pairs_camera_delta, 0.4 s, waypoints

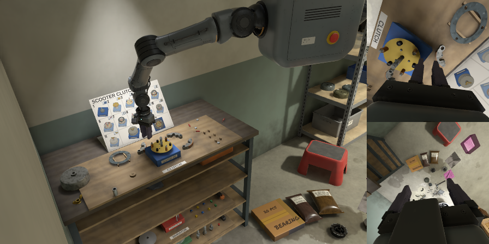R 850 -415 1664, 7 86 50, 98 -16 15, 94. L -184 68 1451, 7 86 50, -85 -22 48, 24. Base. Camera 899, -7 -86 -50

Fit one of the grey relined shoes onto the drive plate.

R: position x=+0 y=+0 z=+0 | L: position x=-32 y=+7 z=+47 rotation rx=-2.1 ry=-27.3 rz=-16.1 grip=+22 | base forward=+0 left=+0 turn_left=+0.0
